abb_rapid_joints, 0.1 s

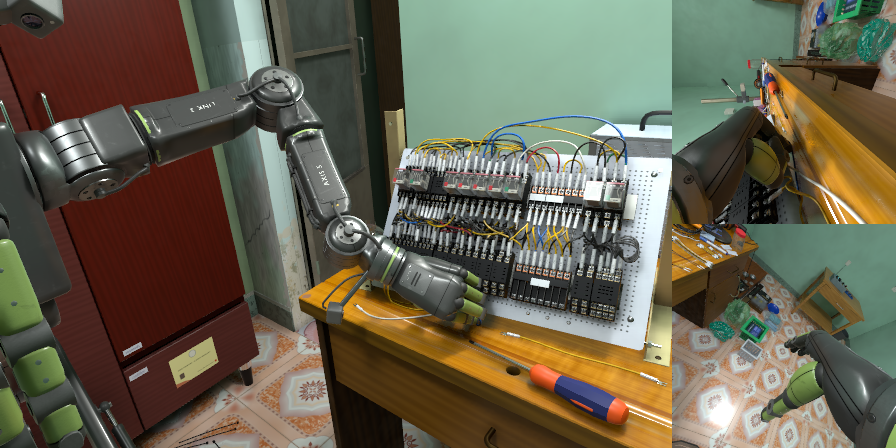R joints 116 11 -90 84 -100 87 -106, 521 32 295, 0 0 -100, 100 0 0, 96, tips 15 -12 123, 21 106 124, 4 106 125, -13 107 122, -28 104 102. L joints -54 104 13 105 -5 -43 65, 479 550 13, 29 70 -66, -95 30 -10, 0, tips 21 -44 80, 17 -47 124, 6 -43 75, -10 -40 66, -22 -39 59. Torso joints 298. Camera 767 28 425, -68 63 -38, 71 69 -12
T_ROB_R: MoveAbsJ [116.1,10.9,-89.9,84.1,-100.5,87.0,-106.5], vmax, fine, tool0;
T_ROB_R: g_MoveTo 96.0;
T_ROB_R: Set_thumb [14.9,-12.0,123.1];
T_ROB_R: Set_index [21.1,105.6,124.2];
T_ROB_R: Set_middle [3.9,106.3,125.3];
T_ROB_R: Set_ring [-12.6,106.7,121.6];
T_ROB_R: Set_little [-28.2,104.3,102.2];
T_ROB_L: MoveAbsJ [-53.8,104.4,13.3,105.2,-5.5,-42.7,65.3], vmax, fine, tool0;
T_ROB_L: g_MoveTo 0.0;
T_ROB_L: Set_thumb [21.3,-43.9,80.3];
T_ROB_L: Set_index [17.4,-46.7,124.2];
T_ROB_L: Set_middle [6.3,-43.1,74.9];
T_ROB_L: Set_ring [-10.2,-40.1,66.0];
T_ROB_L: Set_little [-22.1,-39.1,59.4];
Set_torso [298.5];

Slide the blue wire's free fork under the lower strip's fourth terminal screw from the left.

T_ROB_R: MoveAbsJ [116.0,10.9,-89.9,84.1,-100.5,87.0,-106.5], vmax, fine, tool0;
T_ROB_L: MoveAbsJ [-53.1,103.6,13.1,104.5,-7.2,-39.0,64.7], vmax, fine, tool0;
T_ROB_L: Set_thumb [21.4,-44.0,80.2];
T_ROB_L: Set_index [16.5,-49.6,125.5];
T_ROB_L: Set_middle [6.3,-43.2,75.2];
T_ROB_L: Set_ring [-10.1,-39.7,66.4];
T_ROB_L: Set_little [-22.2,-38.6,59.4];
